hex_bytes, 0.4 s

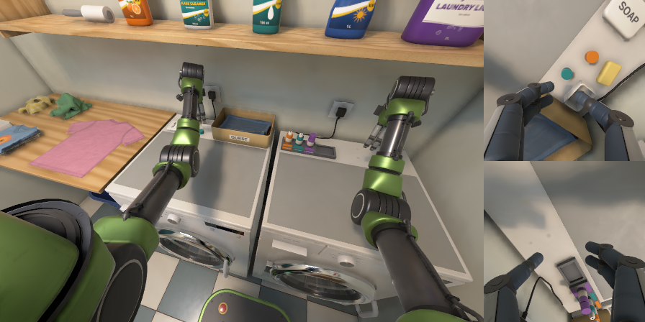R 507 444 528, 0 100 0, -62 0 -79, 64, tips 0 -41 145, 12 40 146, -12 39 146. L -205 482 754, 1 100 -1, -35 1 94, 31, tips 0 25 145, 12 -23 146, -12 -24 147. Base. Camera 583, 0 73 69, 100 0 0

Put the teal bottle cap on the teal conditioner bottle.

8008008008008008007D980080080080080080080080080085B84C93D80B7FF7BDBFB800800800800800800800800800800800800
